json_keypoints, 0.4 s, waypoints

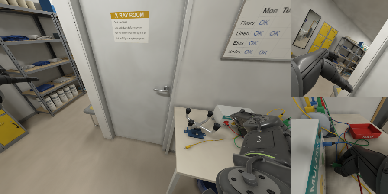R 209 -860 20, 34 -45 -83, -93 -31 -21, 1, tips 11 29 104, 13 49 105, 6 37 53, -8 34 48, -18 34 43. L 579 174 493, 86 -48 -18, -51 -83 -23, 81, tips 13 10 103, 18 -89 104, 3 -89 105, -11 -90 102, -24 -88 86. Base. Head -28 33. Camera 132 -44 603, 74 -39 -55, -47 -88 0
{"right": {"points": [168.5, -807.0, 119.7, 218.9, -857.2, 22.4, 199.2, -863.7, 17.9], "thumb": [10.6, 29.5, 103.9], "index": [13.2, 49.3, 105.3], "middle": [5.6, 37.2, 53.4], "ring": [-8.1, 34.4, 47.7], "little": [-18.0, 34.1, 43.5]}, "left": {"points": [476.3, 231.3, 515.1, 553.5, 132.0, 481.9, 605.0, 215.3, 504.7], "thumb": [12.7, 10.3, 103.3], "index": [17.7, -89.0, 104.3], "middle": [3.3, -89.5, 105.3], "ring": [-10.5, -90.1, 102.1], "little": [-23.6, -87.9, 85.7]}, "base": [0.0, 0.0, 0.000], "head": [-0.488, 0.575]}

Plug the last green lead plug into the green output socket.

{"right": {"points": [148.4, -803.2, 135.8, 207.3, -852.3, 42.9, 190.6, -863.0, 40.1], "thumb": [14.6, 48.1, 96.4], "index": [17.0, 29.5, 96.5], "middle": [5.5, 37.1, 53.2], "ring": [-8.1, 34.6, 47.4], "little": [-17.8, 34.2, 43.5]}, "left": {"points": [475.2, 231.7, 515.3, 552.5, 132.4, 482.1, 603.9, 215.8, 505.2]}, "base": [0.0, -0.1, 0.000], "head": [-0.485, 0.578]}
